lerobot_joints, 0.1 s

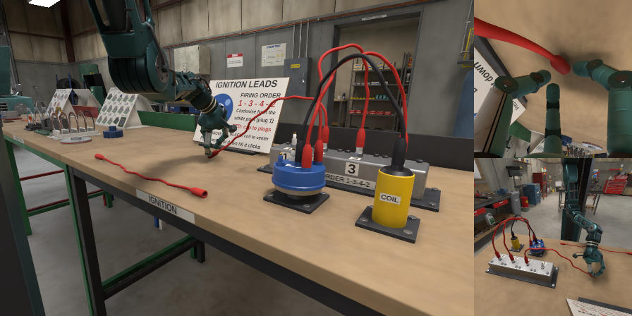R joints -55 17 75 -35 -54 -97, 405 412 48, 12 43 -89, -99 14 -7, 25, tips 0 -12 153, 32 19 153, -11 6 152. Torso joints 819. Base. Camera 103 -427 234, 42 87 -25, 90 -43 0
{"j1.pos": -55.1, "j2.pos": 16.7, "j3.pos": 75.1, "j4.pos": -35.0, "j5.pos": -53.7, "j6.pos": -96.6, "grip.pos": 17, "thumb_x.pos": 0.0, "thumb_y.pos": -12.2, "thumb_z.pos": 152.7, "index_x.pos": 32.1, "index_y.pos": 18.5, "index_z.pos": 152.5, "middle_x.pos": -10.9, "middle_y.pos": 6.3, "middle_z.pos": 152.3, "t1.pos": 818.7, "forward.pos": 0.0, "left.pos": 0.0, "turn_left.pos": 0.0}

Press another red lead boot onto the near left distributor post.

{"j1.pos": -54.2, "j2.pos": 17.6, "j3.pos": 71.1, "j4.pos": -35.4, "j5.pos": -50.2, "j6.pos": -95.4, "grip.pos": 16, "thumb_x.pos": 0.0, "thumb_y.pos": -11.9, "thumb_z.pos": 152.6, "index_x.pos": 32.4, "index_y.pos": 18.2, "index_z.pos": 152.5, "middle_x.pos": -10.9, "middle_y.pos": 6.4, "middle_z.pos": 152.2, "t1.pos": 818.7, "forward.pos": 0.1, "left.pos": 0.0, "turn_left.pos": 0.0}
